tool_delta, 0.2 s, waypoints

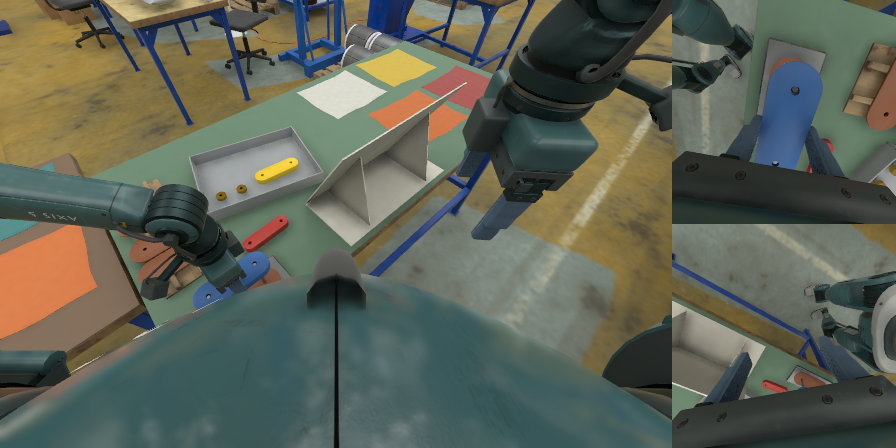R 169 234 204, 0 100 1, -9 1 -100, 88. L -201 467 196, 0 100 0, -68 0 74, 55. Base. Head 0 55. Camera 1420, 0 82 57, 100 0 0

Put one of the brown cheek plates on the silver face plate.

R500500500 L500500505500500500490 B500500500 E500500
